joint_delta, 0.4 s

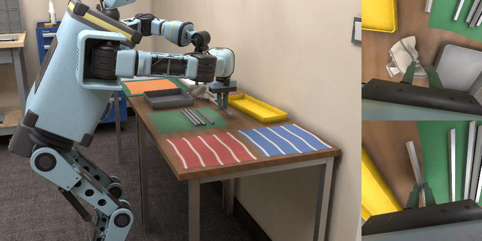R joints 111 5 -91 63 -97 84 -32, 585 -4 817, 0 0 -100, -100 -2 0, 14. L joints 126 38 -105 89 -84 80 -40, 568 220 874, 0 0 -100, -100 0 0, 31. Torso joints 376. Base. Camera -102 -1614 1381, 28 90 -34, 95 -30 -1

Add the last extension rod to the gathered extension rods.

R489553489653484498603495
